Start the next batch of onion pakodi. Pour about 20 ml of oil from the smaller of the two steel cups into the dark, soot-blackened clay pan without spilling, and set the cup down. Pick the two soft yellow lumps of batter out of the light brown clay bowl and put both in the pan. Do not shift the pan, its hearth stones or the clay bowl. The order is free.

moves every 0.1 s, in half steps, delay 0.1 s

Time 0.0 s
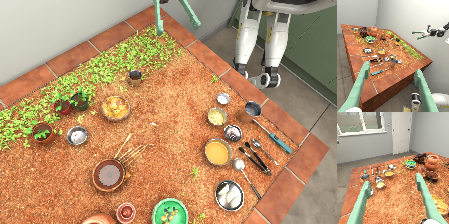C564 R523627386537533413410489457124e520534469 L692618336407537498492485599124e805620392

hold
R500506500 L500506500
R500518500e501518515 L500518500e501518498
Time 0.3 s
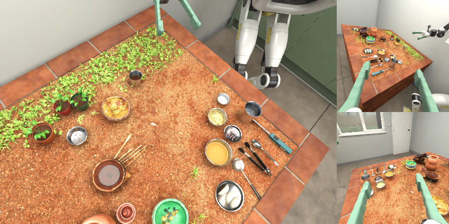C564 R523627386537533413410489457124e520534469 L692618336407537498492485599124e805620392

R500534500e503534522 L501534498e501536496
R501544498e501544515 L501548498e503546497
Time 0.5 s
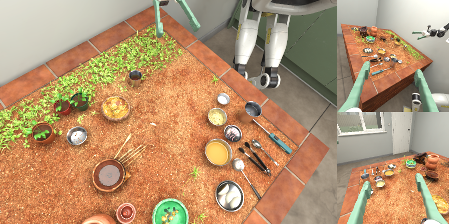C564 R523630386537533413410489457124e520536470 L692621336407537498492485599124e805621392

R501554498502500501500e497550509 L501554498e503550499
R500552500e498548506 L500552500502500501500e503550499
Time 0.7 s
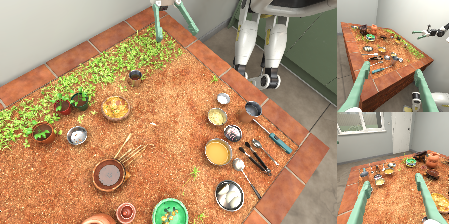C564 R523636385537533413410489457124e519541472 L692627336407537498492485599124e806627392

R500544500e501544504 L500544500e503546497
R500540500e501540503 L500540500e502544494
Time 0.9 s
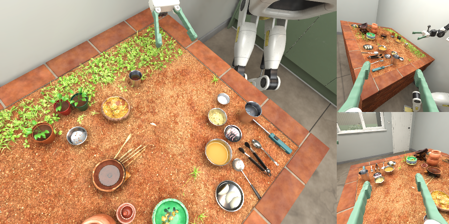C564 R523642385537534414410489457124e519546472 L692633336407537498492484598124e806632392

R500536500500500500500e504536501 L500536500e502540494
R500534500e506536502 L500534500e502540494
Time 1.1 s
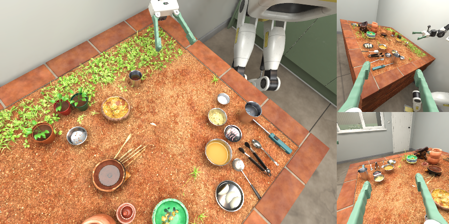C564 R523646385537534414410489457124e519551473 L692637336407537498492484598124e806637391

R500534500e507538505 L500532500e503542492
R500526500e513534506 L499524502498500499500e501540490
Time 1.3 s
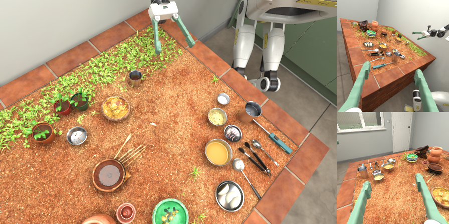C564 R523650385537534414410489457124e520555473 L692641336407537498491484598124e807642391

R499510502498500499500e511518510 Le501522492
Re504506508 L499500502
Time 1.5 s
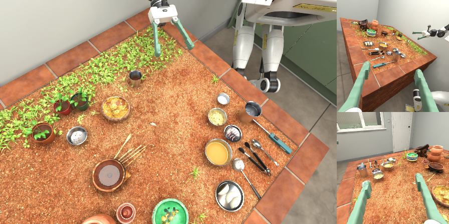C564 R523652385537534413410489457124e521559474 L692644336407537498491485598124e807646390

hold
hold
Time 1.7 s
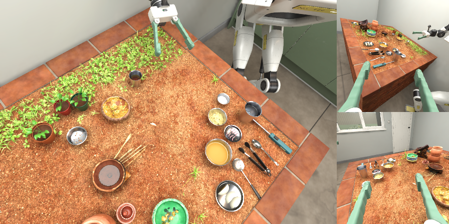C564 R523652386537533413410489457124e522559475 L692643336407537497491485599124e807647389

hold
R493508502502504501500
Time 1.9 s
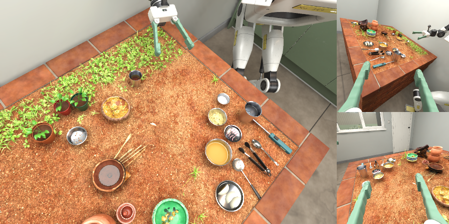C564 R523652386537533413410489457124e521560475 L692643336407537498491485599124e807647389

R481514506504508499491
R466524512507516498500
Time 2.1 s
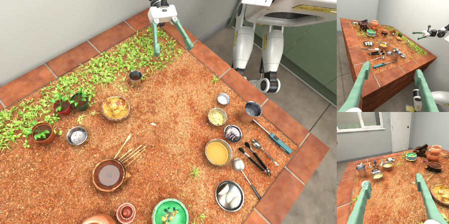C564 R522653386535534413409489459124e521560475 L692643336407537498491485598124e807647389

R454534516511524498485
R450538516514530496500 L500500500
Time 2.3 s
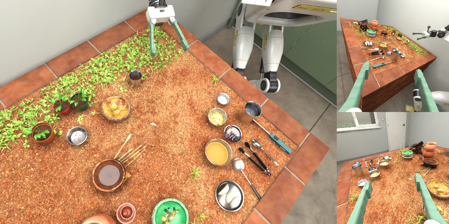C564 R517656387529536412407492466114e521560475 L692643336407537498491485598124e807647389

R451536513516532497494
R454536511516532497500
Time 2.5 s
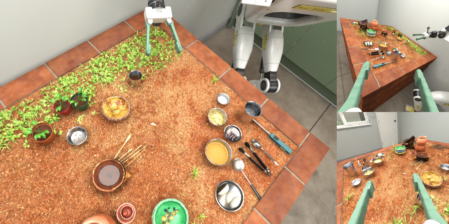C564 R512660389520541411403495476107e521560475 L692643336407537498491485598124e807647389

R454536509516532497494
R457536508514532496500
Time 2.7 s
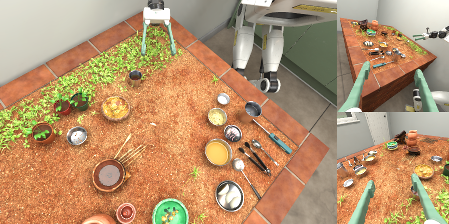C564 R506664390509546412401497488101e522559474 L692643336407537498491485598124e807647389

R457538508514532496494
R455542508516532497500
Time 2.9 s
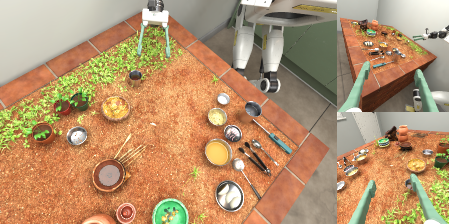C564 R502668391499550414400499500095e522558472 L692643336407537498491485598124e807647389

R456544506516532497492
R455548501513530498500
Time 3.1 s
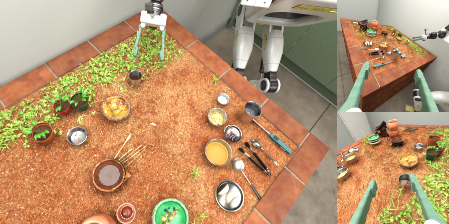C564 R496673392490555417401500512089e521558470 L692643336407537498491485598124e807647389

R456546497513526498497
R466536499509516499500
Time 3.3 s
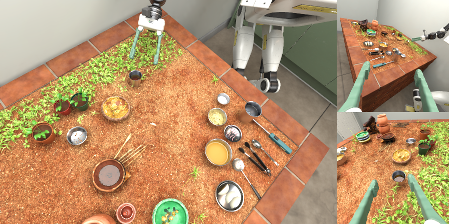C564 R492678392482560422403500523082e520560467 L692643336407537498491485598124e807647389

R481522500
R492510499
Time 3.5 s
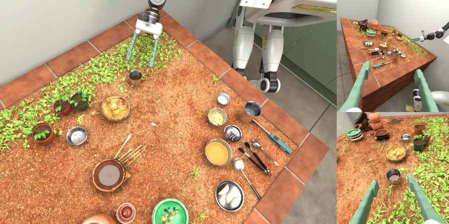C564 R488682392478562424404500527082e518561465 L692643336407537498491485598124e807647389

hold
hold
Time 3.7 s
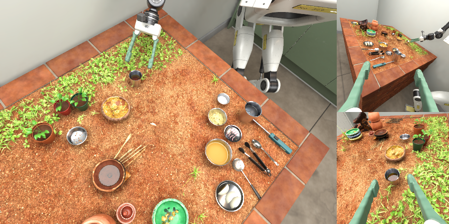C564 R488683392478562424404500527082e517562465 L692643336407537498491485598124e807647389

R500500500
R500502500500500500497
R498510495
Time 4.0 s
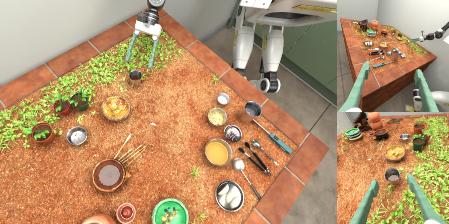C564 R488683392478562424404500527082e517562465 L692643336407537498491485598124e807647389

R496518486500500500494
R492536474
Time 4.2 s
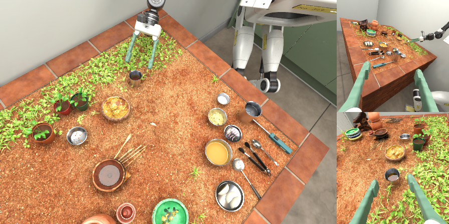C564 R488684391478562424404500527082e516563464 L692643336407537498491485598124e807647389

R489550464
R490552463
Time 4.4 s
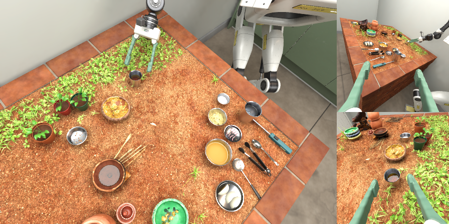C564 R487687389478562424404500527082e514567463 L692643336407537498491485598124e807647389

R491546465
R494534475
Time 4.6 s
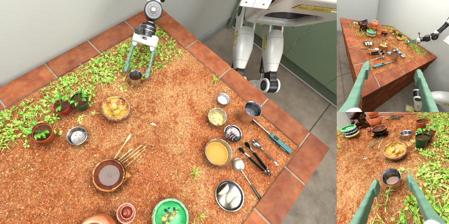C564 R485693384479562424404500527076e510573462 L692643336407537498491485598124e807647389

R495520483
R498510493
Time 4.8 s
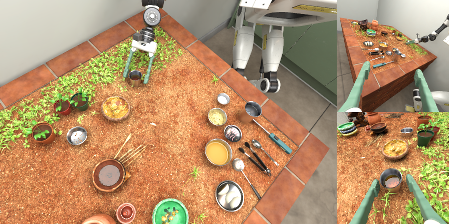C564 R485697381478562424404500527076e507577460 L692643336407537498491485598124e807647389

hold
R500500500
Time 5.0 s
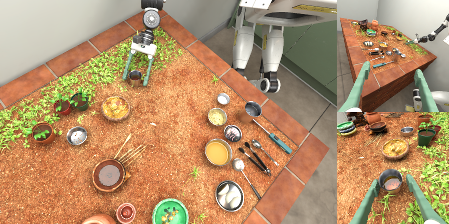C564 R484698380478562424404500527076e507578460 L692643336407537498491485598124e807647389

R500500500500502500460
R500500500500502500460
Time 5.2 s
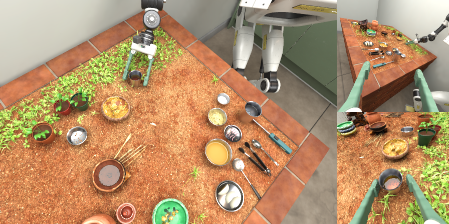C564 R484698380478562424404500527076e507578460 L692643336407537498491485598124e807647389

R500500500500500500460
R500498500500500500468
